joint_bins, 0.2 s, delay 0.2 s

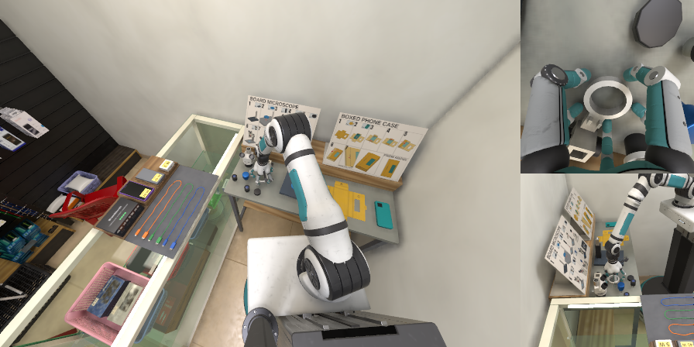R joints -14 62 87 0 31 -30, 620 137 15, 0 0 -100, 73 69 0, 87, tips 0 -52 146, 49 -16 147, 30 41 146, -31 42 146, -49 -16 146. Torso joints 842. Base. Camera 15 184 927, 57 -3 -82, -5 -100 0

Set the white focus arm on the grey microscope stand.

128 128 128 128 128 128 116 128 131 128 125 129 128 127 127 128 130 126 128 130 129 128 128 128 128 128
